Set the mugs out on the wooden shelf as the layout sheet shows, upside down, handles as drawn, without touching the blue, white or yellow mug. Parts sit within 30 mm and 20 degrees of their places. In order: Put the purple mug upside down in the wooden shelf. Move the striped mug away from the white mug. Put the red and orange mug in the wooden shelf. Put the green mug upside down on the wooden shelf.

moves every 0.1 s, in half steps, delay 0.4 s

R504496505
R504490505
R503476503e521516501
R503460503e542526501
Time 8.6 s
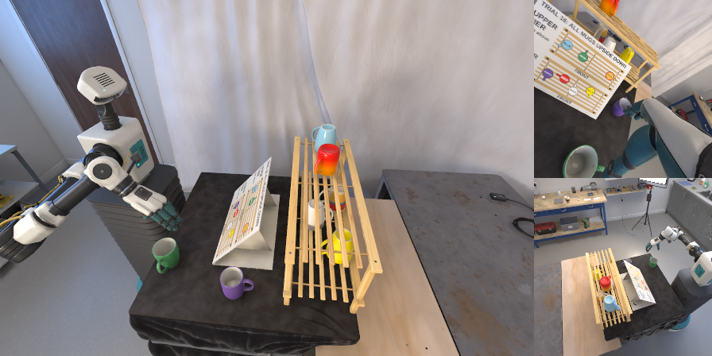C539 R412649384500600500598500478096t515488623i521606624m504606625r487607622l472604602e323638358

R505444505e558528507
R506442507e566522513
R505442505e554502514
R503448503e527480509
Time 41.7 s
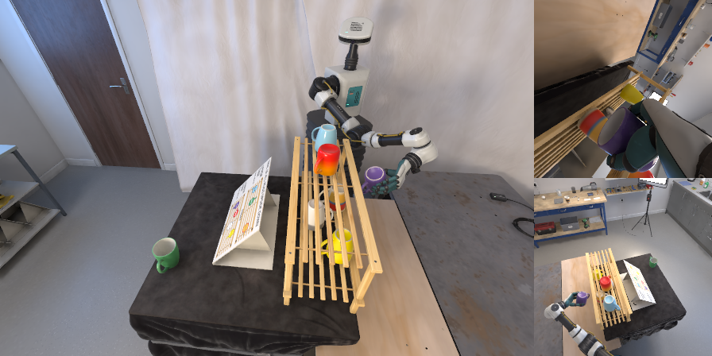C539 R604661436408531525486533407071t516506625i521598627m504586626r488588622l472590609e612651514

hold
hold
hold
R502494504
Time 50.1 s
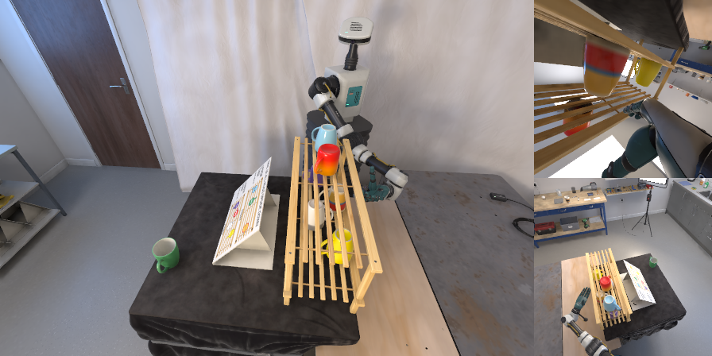C539 R594653431454411495443534425096t515487623i521606624m504607625r487608621l472605602e606665522

R528486494514500535500
R530486493515500537500
R532486492512498536500
R532486492512498536500
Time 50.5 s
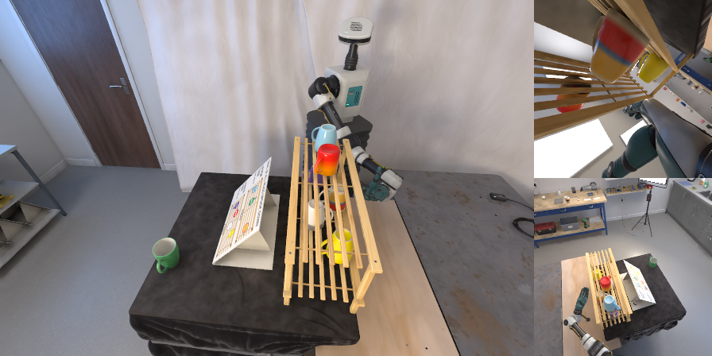C539 R599651429478404484435526429096t515487623i521606624m504607625r487608621l472605602e605670525

R533484489513500538500
R534484488513500538500
R536484488512498536500
R535484486512498536500
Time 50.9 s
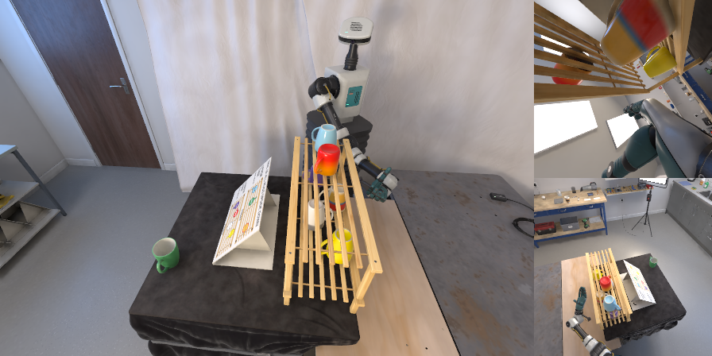C539 R606648427504403474430516430096t515487623i521606624m504607625r487608621l472605602e603673528

R536484483513498538500
R536482483515498537500
R536484483514498535500
R536484483512498536500
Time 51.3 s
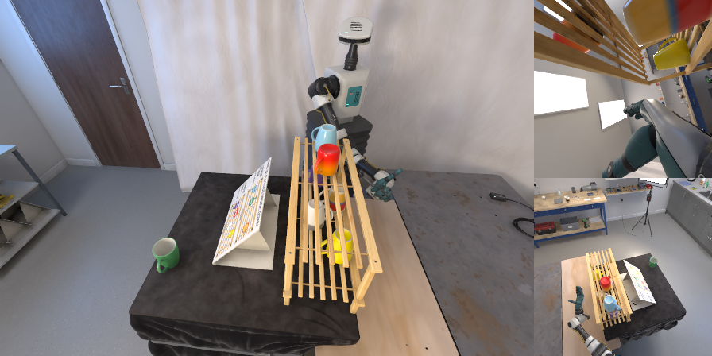C539 R614646423529411466428503431096t515487623i521606624m504607625r487608621l472605602e601676531

R535482481513498538500
R535482480515498537500
R533484480516496534500
R534482482516496534500
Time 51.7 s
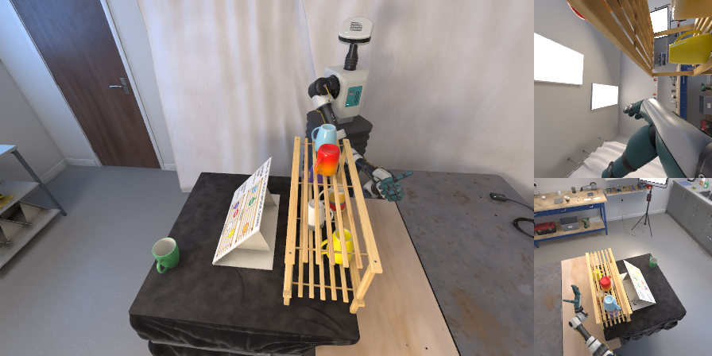C539 R623644419552426458430491429096t515487623i521606624m504607625r487608621l472605602e600678532

R532482483517496536500
R529484482517496536500
R527484483516496534500
R526484484518496534500
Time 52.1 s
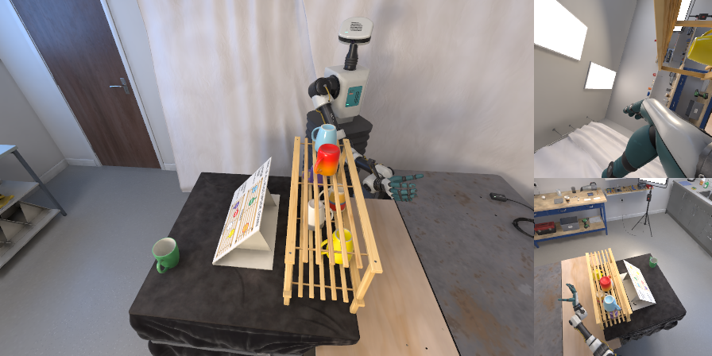C539 R631642414570447453435481426096t515487623i521606624m504607625r487608621l472605602e599678531

R523486487518496534500
R520486491518496534500
R516488492519498535500
R514490491519498535500
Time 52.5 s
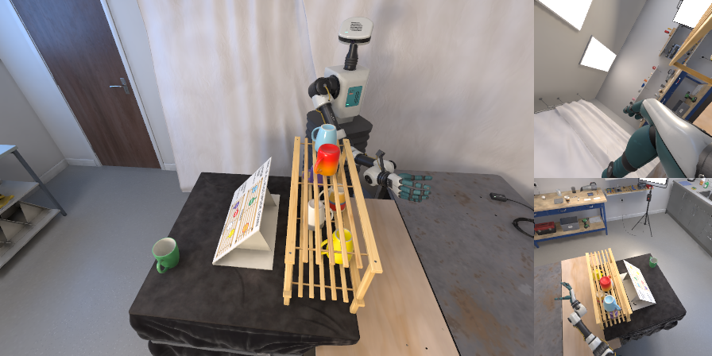C539 R638640409582472450443474422096t515487623i521606624m504607625r487608621l472605602e599676529

R511494495519500535500
R507498497519500535500
R504500498516500534500
R502500499516500534500
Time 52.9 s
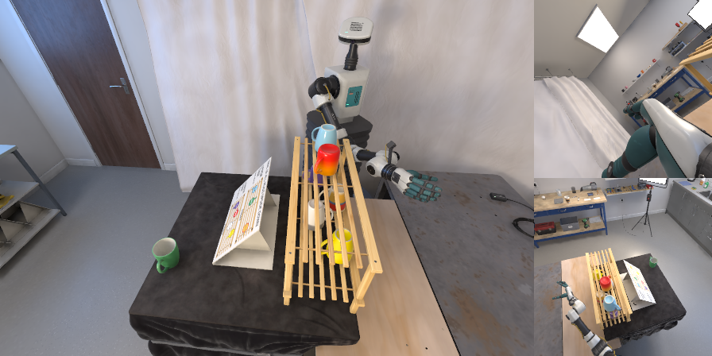C539 R642639406587500450452472417096t515487623i521606624m504607625r487608621l472605602e600673525

R498506501517502536500
R496508502515502537500
R493512503515502537500
R489514505512502536500
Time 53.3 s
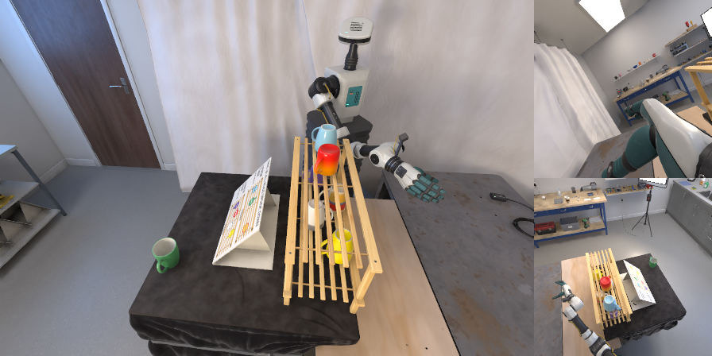C539 R643640405583529452460472413096t515487623i521606624m504607625r487608621l472605602e601668521

R486514504512504536500
R485520505512504536500
R483520506511504537500
R479522507511502539500
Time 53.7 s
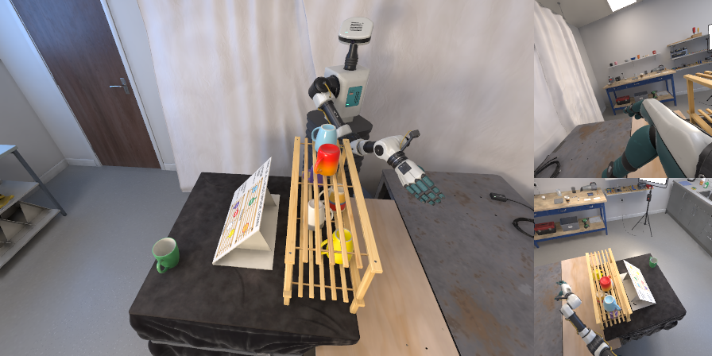C539 R641644405571555456466473410096t515487623i521606624m504607625r487608621l472605602e603663518

R477522508510502540500
R476522509509504538500
R476524509509504538500
R474522510509502538500
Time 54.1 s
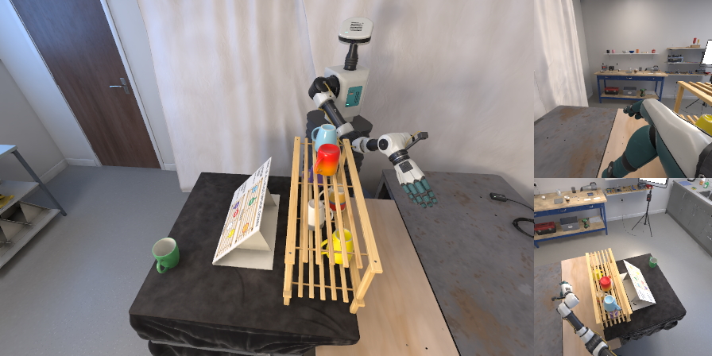C539 R637649405553575460471472409096t515487623i521606624m504607625r487608621l472605602e605660516

R472522511509502538500
R470522512509502538500
R469522514509502538500
R468522517511502537500
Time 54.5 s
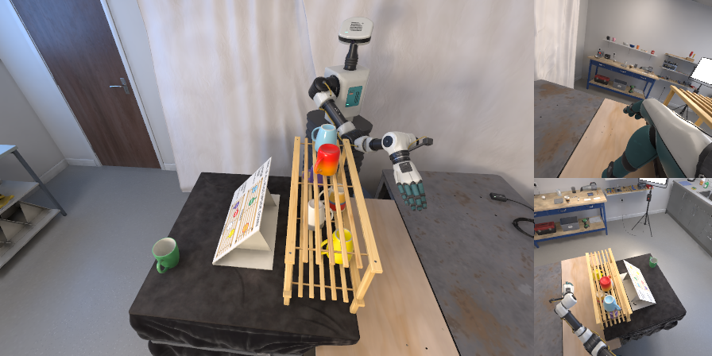C539 R631656407529589465477471407096t515487623i521606624m504607625r487608621l472605602e607657515

R468522517511502537500
R466520518510500540500
R466518518510500540500
R465516519511502537500
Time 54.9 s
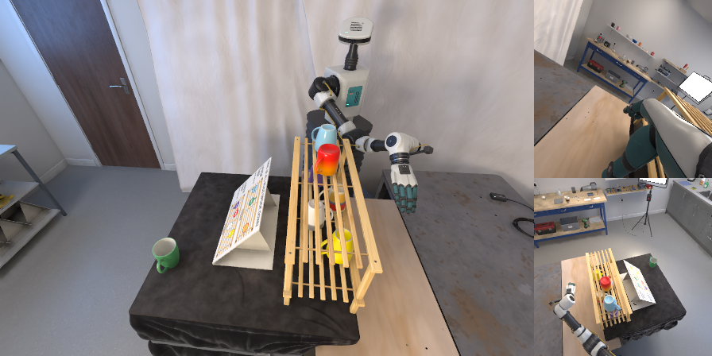C539 R623661409503596471483472405096t515487623i521606624m504607625r487608621l472605602e607657516

R473512517509502529500
hold
R498498505
hold
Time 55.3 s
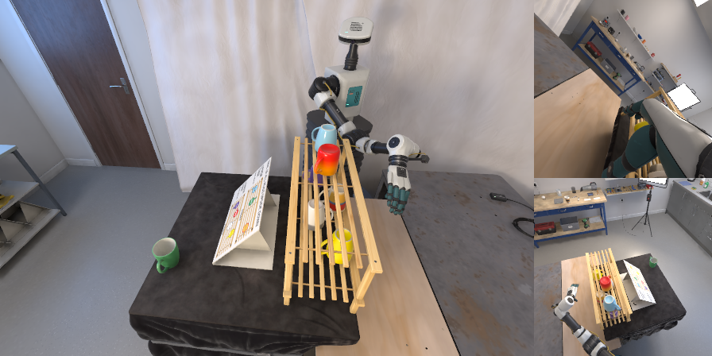C539 R614666412476595478490475404096t515487623i521606624m504607625r487608621l472605602e608658516

hold
R485504509503502516500
R468512517508504532500
R463514524511504539500
R463508526511502539500
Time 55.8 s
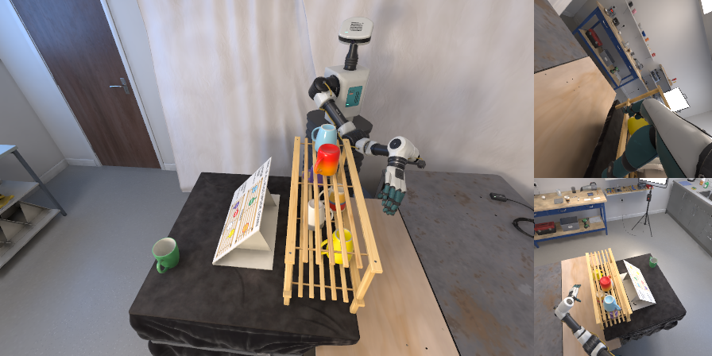C539 R610668414464592482493478403096t515487623i521606624m504607625r487608621l472605602e608658517

R464506528512502536500
R465506529512504536500
R465504529512506536500
R467504533515506537500
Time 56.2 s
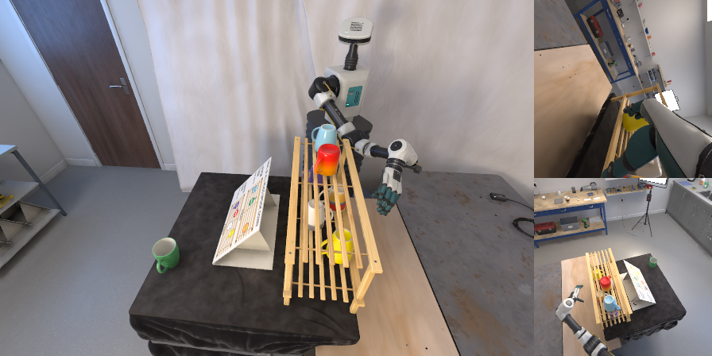C539 R604670417448584487494482402096t515487623i521606624m504607625r487608621l472605602e607660518

R469500532515506537500
R467498533512506536500
R458496533511506533500
R453494531509506524500
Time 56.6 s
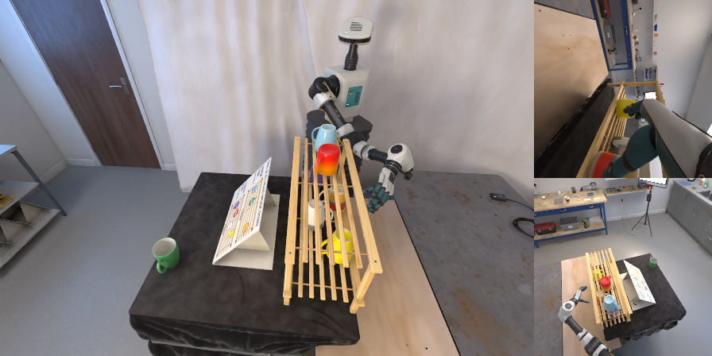C539 R596672423427568496496489401096t515487623i521606624m504607625r487608621l472605602e607663520

R467496520507504515500
R488496508
hold
hold
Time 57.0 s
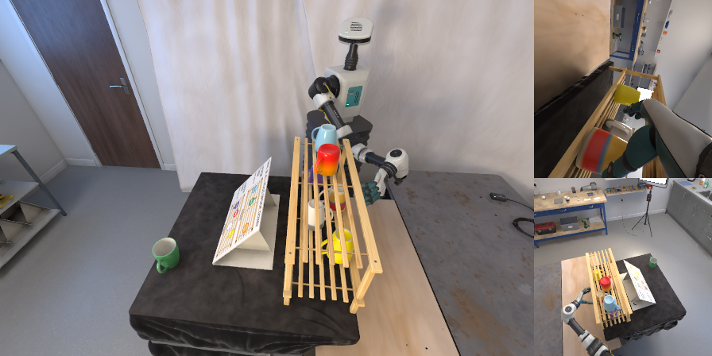C539 R587671429412548505493497400096t515487623i521606624m504607625r487608621l472605602e605667522

hold
hold
R473510508499500498500
R448522511
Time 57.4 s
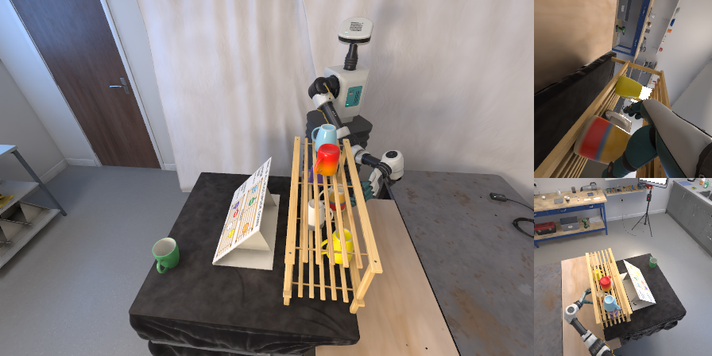C539 R582671432409542508491500400096t515487623i521606624m504607625r487608621l472605602e603669523

R445526510
R459522506
R472518506
R480512505
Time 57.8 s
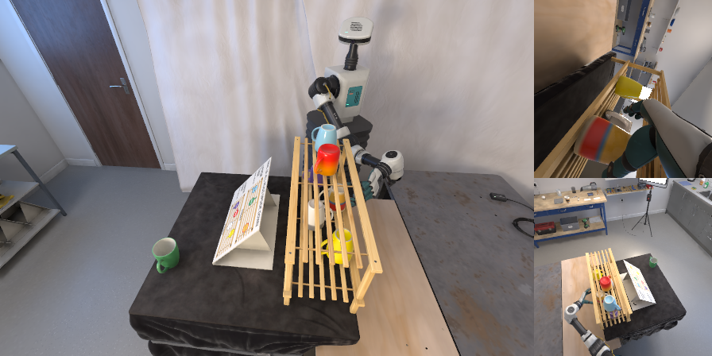C539 R581672432410542508491500400096t515487623i521606624m504607625r487608621l472605602e602670524

R491506504500498500500
hold
hold
hold
